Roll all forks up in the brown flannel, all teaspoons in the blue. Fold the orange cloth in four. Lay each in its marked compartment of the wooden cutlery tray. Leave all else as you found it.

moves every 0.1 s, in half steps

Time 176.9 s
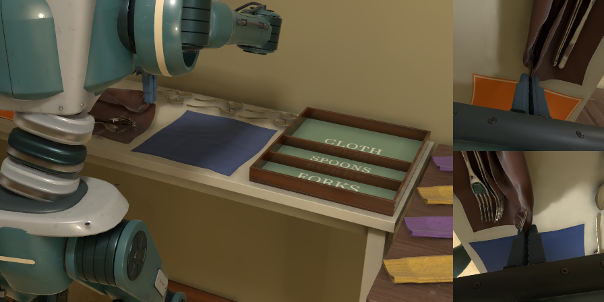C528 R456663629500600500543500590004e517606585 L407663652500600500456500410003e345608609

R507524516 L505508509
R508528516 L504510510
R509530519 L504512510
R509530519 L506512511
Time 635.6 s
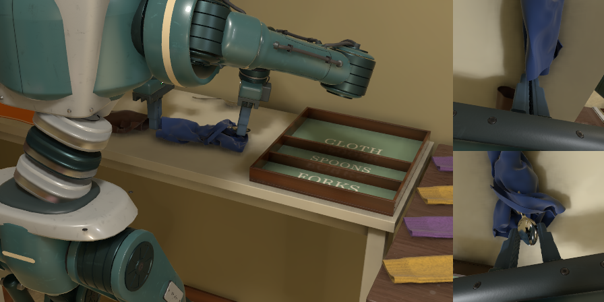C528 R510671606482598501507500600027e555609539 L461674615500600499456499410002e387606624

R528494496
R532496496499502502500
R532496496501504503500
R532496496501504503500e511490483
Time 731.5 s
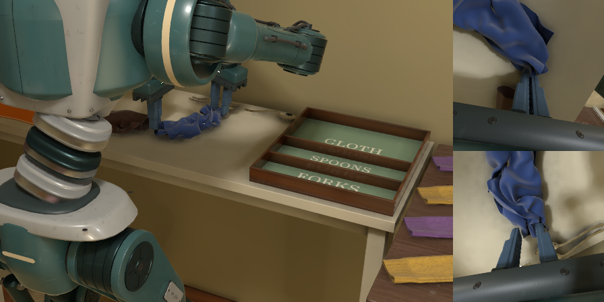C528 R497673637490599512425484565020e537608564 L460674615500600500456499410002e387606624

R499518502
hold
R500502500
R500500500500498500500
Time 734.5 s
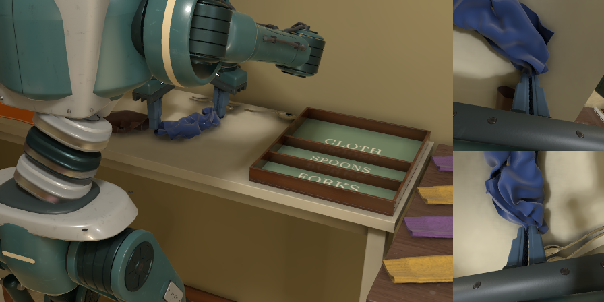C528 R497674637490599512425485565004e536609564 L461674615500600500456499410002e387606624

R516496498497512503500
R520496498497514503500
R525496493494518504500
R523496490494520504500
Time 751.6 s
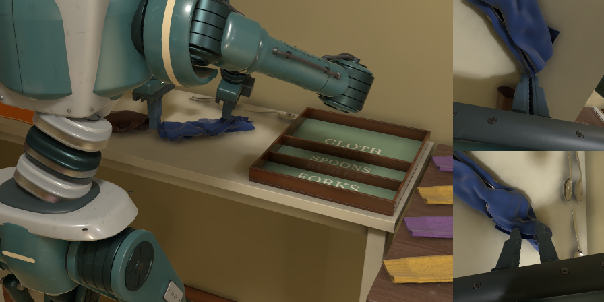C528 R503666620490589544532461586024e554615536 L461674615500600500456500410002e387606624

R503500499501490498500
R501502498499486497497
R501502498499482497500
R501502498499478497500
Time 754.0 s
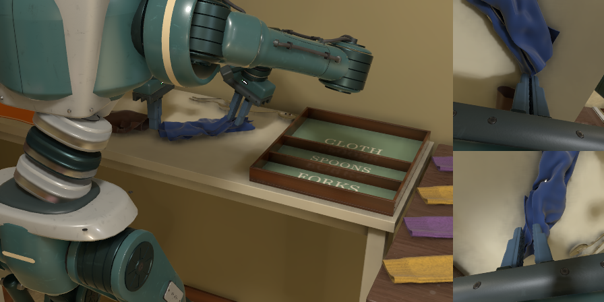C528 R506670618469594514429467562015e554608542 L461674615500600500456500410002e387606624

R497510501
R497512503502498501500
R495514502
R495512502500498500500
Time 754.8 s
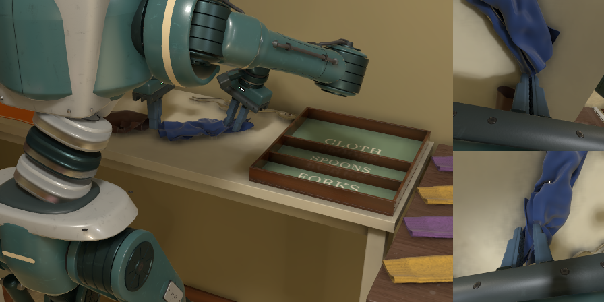C528 R505675619469594515427467560015e553610543 L461674615500600500456500410002e387606624

hold
hold
hold
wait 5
R500500500500500500497
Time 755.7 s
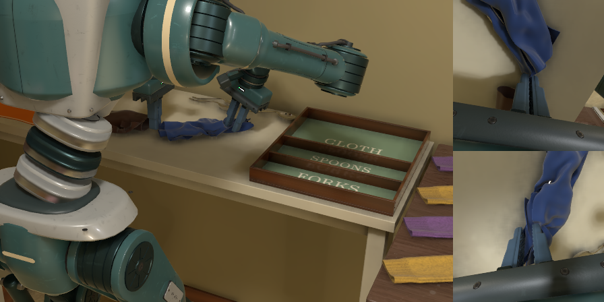C528 R505675619469594515427467560013e553610543 L461674615500600500456500410002e387606624

hold
R500500500500500500497
hold
R500500500500500500497
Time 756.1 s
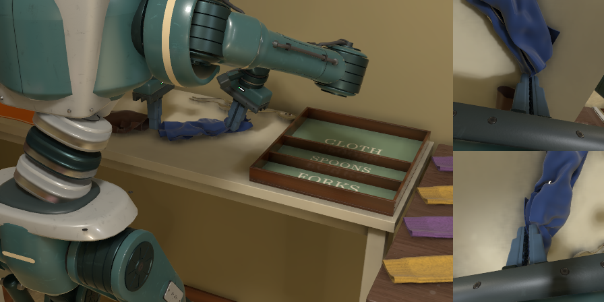C528 R505675619469594515427467560003e553610543 L461674615500600500456500410002e387606624

hold
hold
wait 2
R500494500499502502507
R497486501497506501500
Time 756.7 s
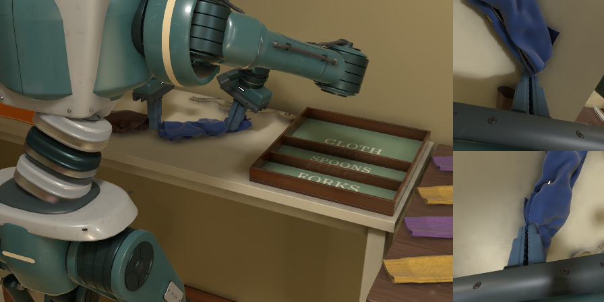C528 R505674619469594515427466560002e553610543 L461674615500600500456500410002e387606624

R495480502496512500500
R493476501495516502500
R490478503494518504500
R488484504494520504500
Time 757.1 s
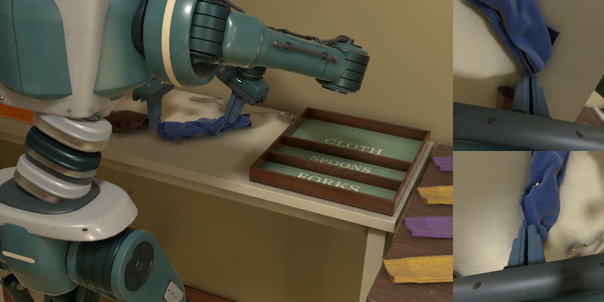C528 R504670619469594515434468568002e553609544 L461674615500600500456499410002e387606624

R481488505493526506500e498494510
R475488507493530508500
R470490509491530507500
R470492509491528507500
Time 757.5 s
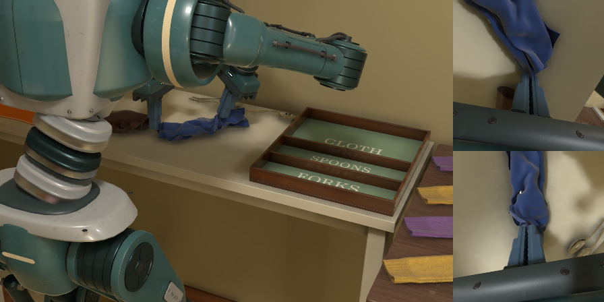C528 R498667620467593515453470583002e552608546 L461674615500600500456499410002e387606624

R477494508493522506500
R485496505496516505500
R492498503498508504500
R497500501
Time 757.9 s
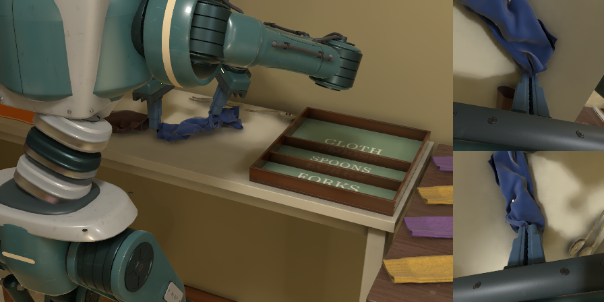C528 R494666622466593516465472589002e551609548 L460674615500600500456499410002e387606624

hold
hold
hold
hold
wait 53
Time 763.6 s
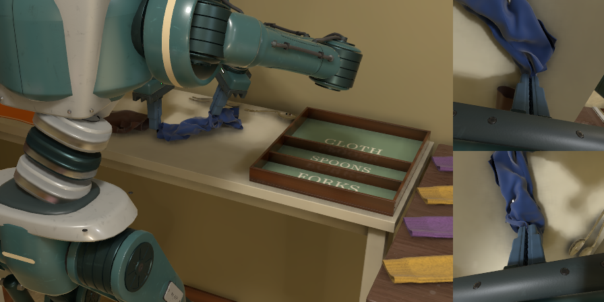C528 R494666622466593516465471589002e551609548 L461674615500600500456499410002e387606624

hold
hold
hold
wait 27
R505502498
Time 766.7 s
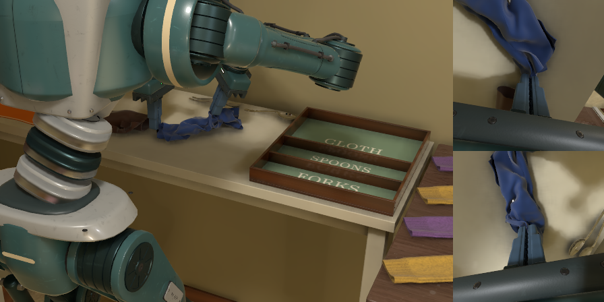C528 R494666622466593516465471589002e551609548 L461674615500600500456499410002e387606624

R515504495499498497500
R524508495500496496500
R529510492500496496500
R529514492500496496500
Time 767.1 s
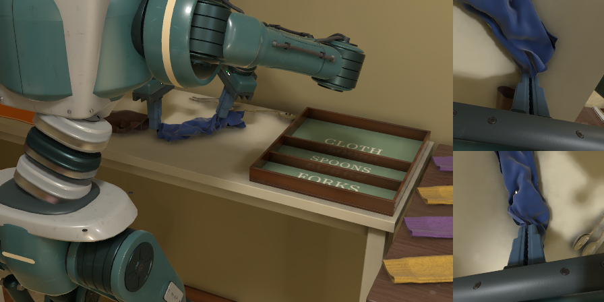C528 R499668620468593515462473588002e552609546 L461674615500600499456499410002e387606624

R526516494500494496500
R525518497500494494500
R525520497500492494500
R520518498500492496500
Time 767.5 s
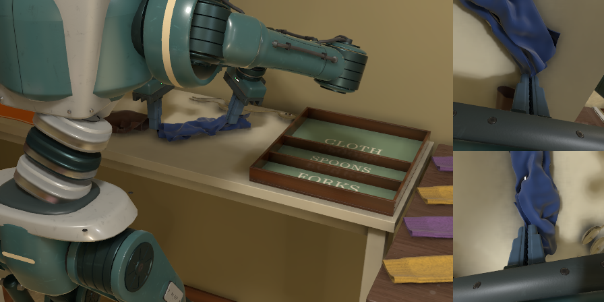C528 R505672619471595514456474586002e553609544 L461674615500600500456500410002e387606624

R513514499
R506506500501498498500
hold
R502500501
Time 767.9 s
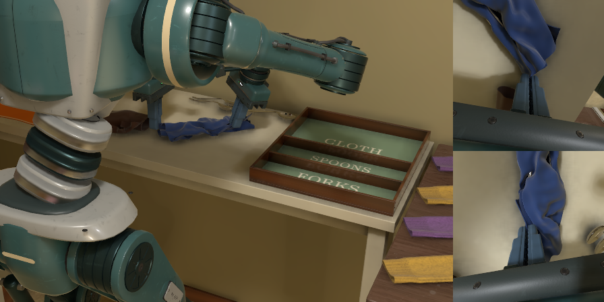C528 R506673619472595513454474585002e553610544 L461674615500600500456500410002e387606624

hold
hold
R502500501500500500510 L498500499500500500510
R502498501500500500507 L498500499500500500507
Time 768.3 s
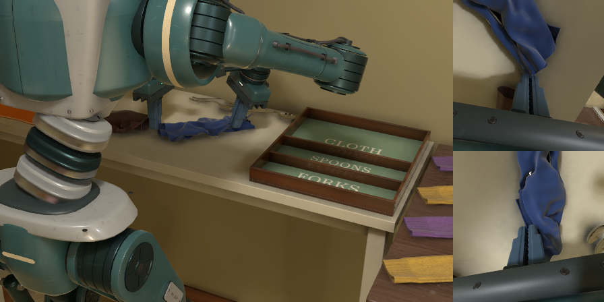C528 R507674619472595513454474585007e553610544 L461674615500600500456500410006e387606624

L500498500
R498498499500500500497
hold
R500500500500500500506
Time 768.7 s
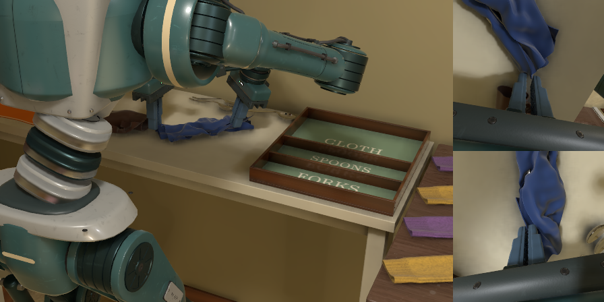C528 R507673619472595513454474585003e553609544 L460674615500600500456500410008e387606624

hold
hold
R500500500500500500508 L500500500500500500510
R500498500 L500498500
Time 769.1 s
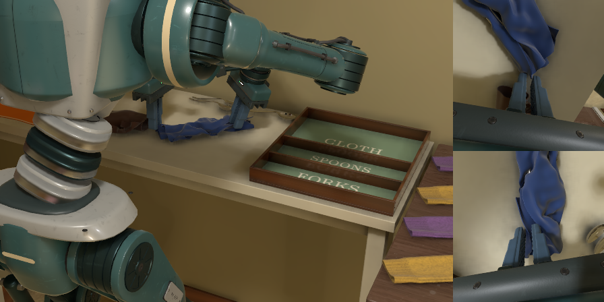C528 R507673619472595513454474585012e553609544 L460674615500600500456500410008e387606624

R500494500500500500504 L500494500500500500513
R500486500500502500500 L500488500
R503480499498506499503 L500480500500500500515
R507472499496510498500 L498470499
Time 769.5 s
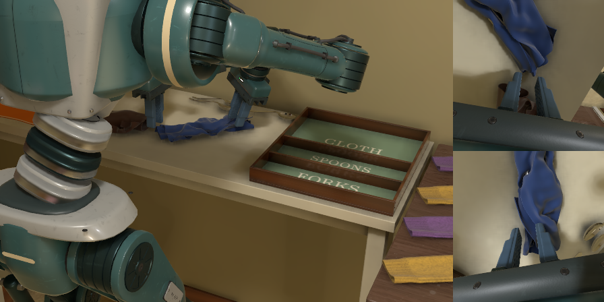C528 R507670619472595513456475586023e553608544 L461671615500600500456500410023e387605625

R507466499494512498503 L498464499
R504470500494510498500 L499468497
R504478500496508498500 L501478498
R502488501 L500488500
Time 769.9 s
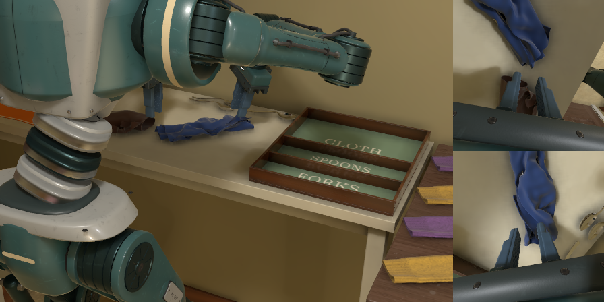C528 R508664619474596512462479590026e554606544 L460664615500600500456500410023e386602626

L500496500500500500503
hold
hold
hold
hold
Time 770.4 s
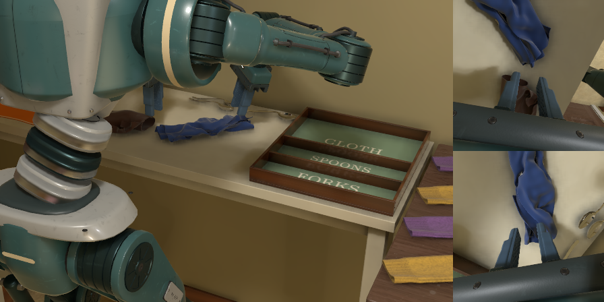C528 R508664619474596512463479590026e554605544 L460664615500600500456500410026e386601626

R502500501501504498500 L503500497501496498500
R503500499501508498500 L507500494500492496500
R504502500501512498500 L511500489500484494500
R506502500501518498500e504494495 L513498488501478492500
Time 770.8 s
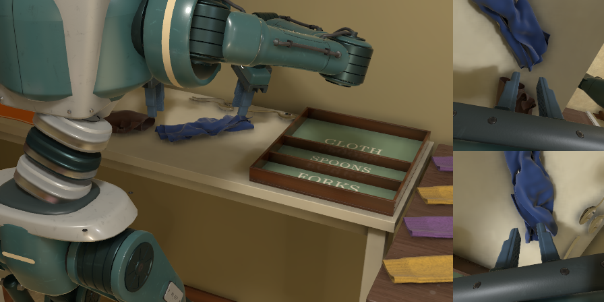C528 R509664619477596514469479593026e555605544 L462664613504600500465501406026e386602625

R506502500503524497500 L519498486500472489500
R506502500504526495500 L520498482500468489500
R509504499502526496500 L521498480501468487500
R509502499503526497500 L520498482501470487500
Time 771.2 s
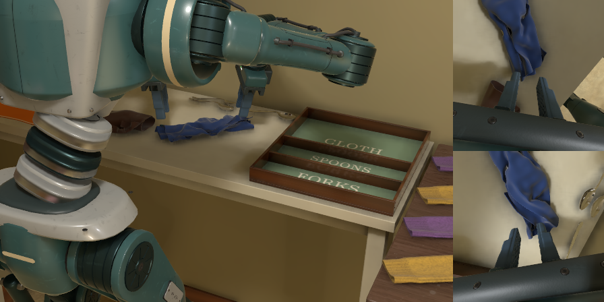C528 R511664619483596520487477597026e556605542 L466663610513599502488504401026e386605625

R506500500503524497500 L518498483500472489500e503504499
R506500500502520496500 L517498485500474489500e505504498
R506502500502516496500 L513498490501482492500e503508497
R503502499501510498500 L507500494500488496500
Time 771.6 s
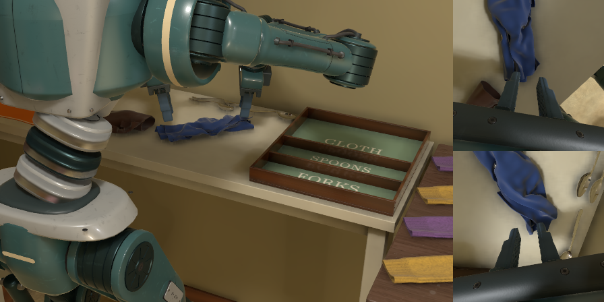C528 R512665619488596524501476597026e556605541 L470663607519598505505505400026e387607624

R500500500500504500500 L503500497
R500500500
hold
hold
R502502501499498497500 L501504498503496503497
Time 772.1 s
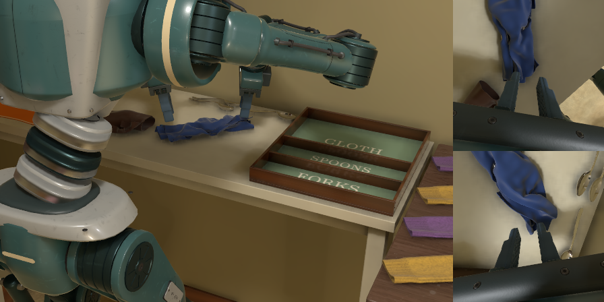C528 R512665619488596524502476597026e556605541 L470663607519598505506504400026e387607624

R504506502493498495497 L502508496505490509496
R506510502490496494500 L504512495505482513500
R507514505487494490500 L505518493507476516500
R509516504485492489500 L505522489508476518500
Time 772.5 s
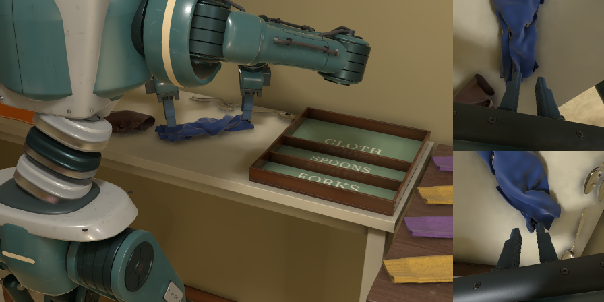C528 R513667620494599515496484599023e554605545 L471666605507599512520510403022e394608623

R507518503485492489497 L506524490508476518496
R506518502489494491500 L505524493507480516500
R505518504492496494500 L502522494504486510500
R504520502495498496500 L501520498
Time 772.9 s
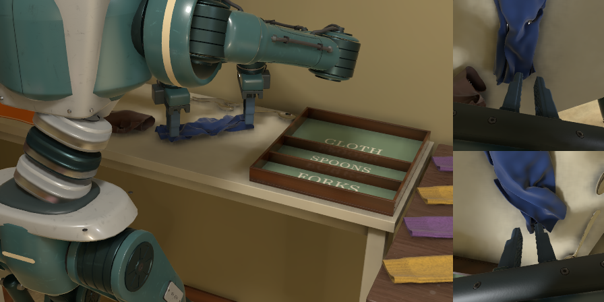C528 R515671621498600507492493599020e550606550 L472671604495599516532517407018e403611620

R500520500 L499520502
R499520502 L498520504500500500500
R502520501 L500518504
R502518501 L500514504
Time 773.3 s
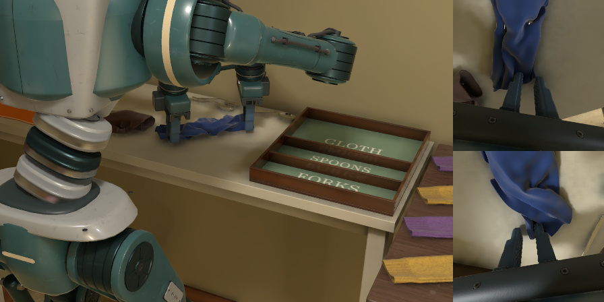C528 R515676621499600507492493599020e549608551 L472676604495599516532517407018e403613619

R500512500 L499510502
hold
hold
hold
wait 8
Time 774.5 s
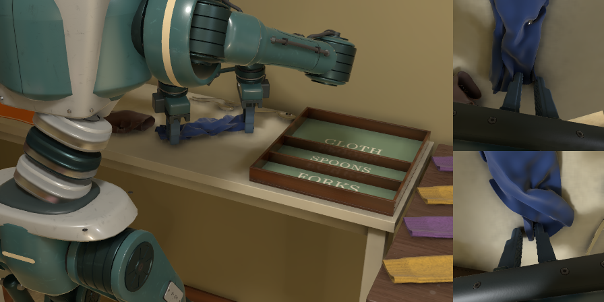C528 R515677621499600507492493599020e549608551 L471676605495599516532517407018e403613619

R500500500500500500497 L500500500500500500497
hold
R500500500500500500497 L500500500500500500497
L500500500500500500497
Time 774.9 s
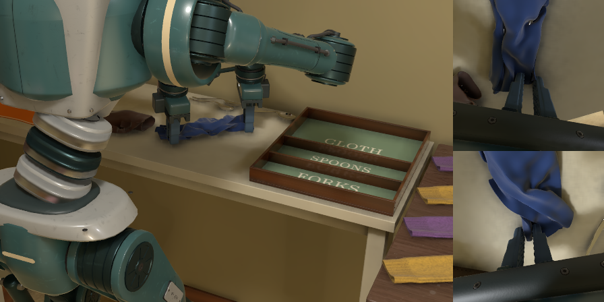C528 R515677621499600507492493599014e549608551 L471676605495599516532517407012e403613619

R500500500500500500497
L500500500500500500497
R500500500500500500497
L500500500500500500497
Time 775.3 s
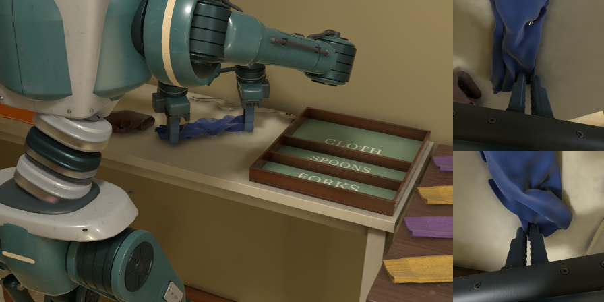C528 R515677621499600507492493599007e549608551 L471676605495599516532517407005e403613619

R500500500500500500497
L500500500500500500497
hold
hold
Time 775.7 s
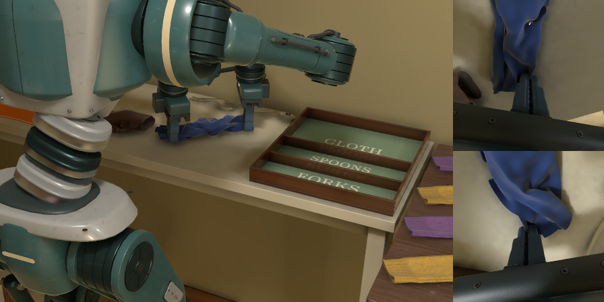C528 R515677621499600507492493599002e549608551 L471676605495599516532517407002e403613619

L500500500500500500507
hold
hold
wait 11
R500500500500502500497 L500496500498500499504
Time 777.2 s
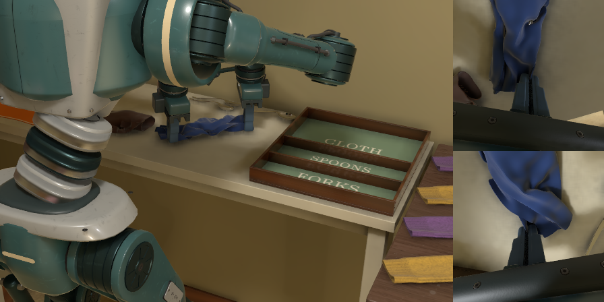C528 R515677621499600507492493599002e549608551 L471676605495599516532517407002e403613619

R501498498 L500492500497502497500
R502496494500504500500 L499484502496506494500
R503494493499506502504 L499478502494508493500
R504494491499506502500 L501476503494510493500
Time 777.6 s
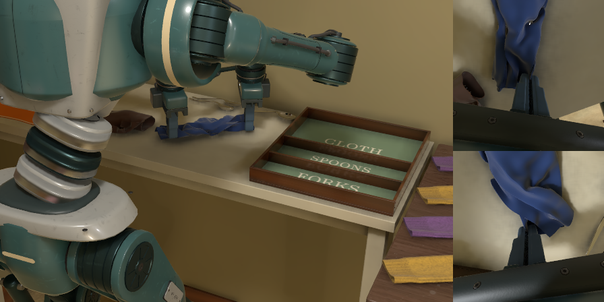C528 R515676620499600507495493600002e550608550 L471673605499599513529513405002e400612620

R505494489500506500500 L499478502494512493500
R505494489500508500500 L499480502494512493500
R503494488497510501500 L498486504495514496500
R502496484497512503500 L500490506494518498500
